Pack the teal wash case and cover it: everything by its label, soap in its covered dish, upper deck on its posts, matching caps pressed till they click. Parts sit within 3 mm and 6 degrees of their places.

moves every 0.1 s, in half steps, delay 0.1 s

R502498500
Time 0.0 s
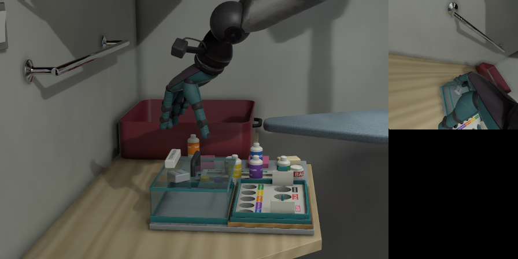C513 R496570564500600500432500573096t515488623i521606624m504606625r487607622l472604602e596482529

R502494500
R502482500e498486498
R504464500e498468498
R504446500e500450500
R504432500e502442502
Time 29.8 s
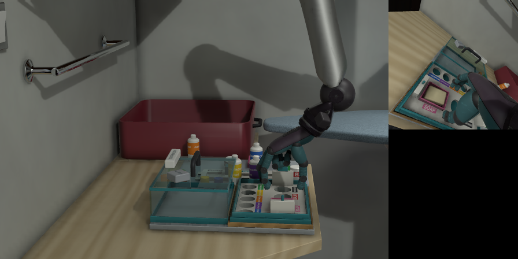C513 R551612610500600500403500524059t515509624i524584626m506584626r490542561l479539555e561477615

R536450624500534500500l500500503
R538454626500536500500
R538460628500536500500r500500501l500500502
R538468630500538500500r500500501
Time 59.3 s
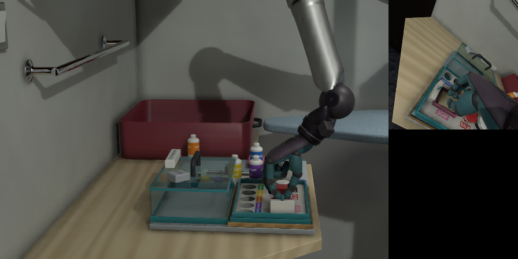C513 R549616598500600500401500514006t515536624i523558625m506558625r490540566l479539559e559488636

hold
R502508500
R504518500
R504522500
R502520502
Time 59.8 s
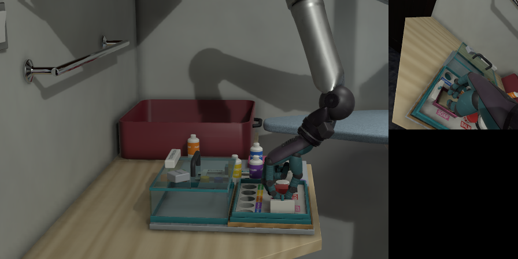C513 R549617598500600500401500514009t515535624i524559625m506559625r490540566l479539560e558489636

R500514502
R496508502
R494504502i500501500
R494504502t500505499i500499500m500498499r500500499l500501499
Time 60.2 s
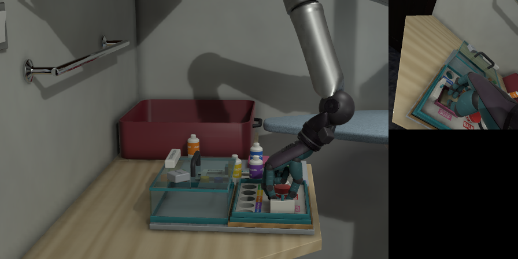C513 R549620598500600500401500514009t515535624i524558625m506559625r490540566l479539560e558492636

Rt501511497i499496499m500496498r500500497l501500497
R498500502t502515495i499494498m500494497l501500497
R500486502t501511496r500500497l501500497
R504472502t500504499m500498500r500500497l501500497
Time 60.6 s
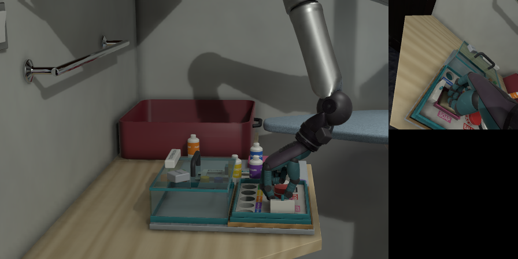C513 R548620598500600500401500514000t516543622i523555624m506555623r490540564l479539557e558491636

R504472502t500501500i500499500r500500497
Rr500500497l500500498
R502492500t499491503i501504502m500505502r500501504l500500504
R502496500
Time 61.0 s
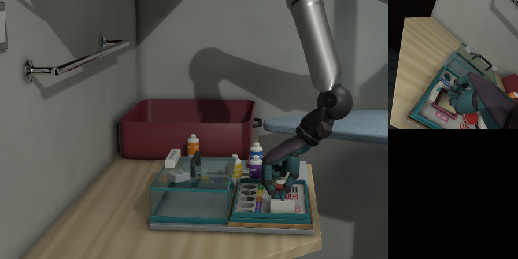C513 R548616598500600500401500514000t516544621i523555624m506554623r490539561l479539554e559488636

Rl500500504
Ri500501500
Rr500500501l500500501
R504500500
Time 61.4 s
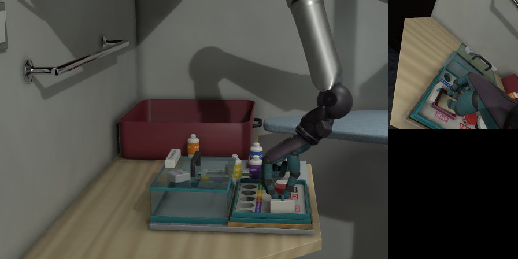C513 R548616598500600500401500514008t515536624i524558625m506559625r490540565l479539559e559487636

R510508496
R516518489
R516522489
R510522494
R500514498
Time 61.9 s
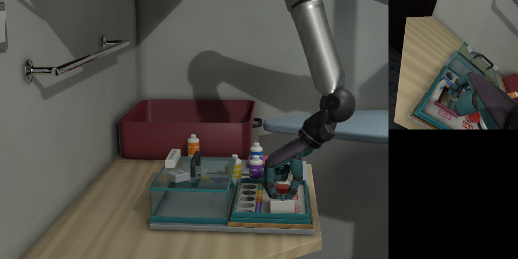C513 R549618597500600500401500514008t515536624i524558625m506559625r490540566l479539559e558490635

R494508500
R488506501
R486506501t501500500
hold
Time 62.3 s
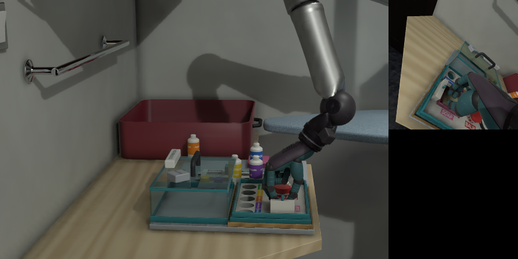C513 R549620596500600500401500514009t514534624i524558625m506559625r490540566l479539559e558491634

Rt502503500
R498504502
R500502502t503506499
R504488502t503507499
